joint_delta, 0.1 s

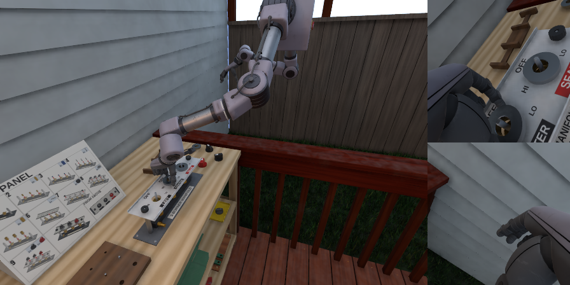R joints -13 21 129 14 -78 13, 399 -330 286, 0 0 -100, 100 0 0, 96, tips 15 -12 123, 26 105 124, 5 106 125, -16 106 122, -40 102 103. L joints -4 52 64 93 -51 -70, 361 598 127, 0 0 -100, -87 50 0, 33, tips 15 -12 124, 23 -76 126, 5 -45 63, -12 -43 55, -28 -40 51. Torso joints 692. Base. Camera -87 1185 686, 33 -80 -49, -93 -36 -4

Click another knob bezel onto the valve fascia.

Rt500500500 L500500500500500500485t502491499i499509499m500500500r500501501l500500500 B500500500
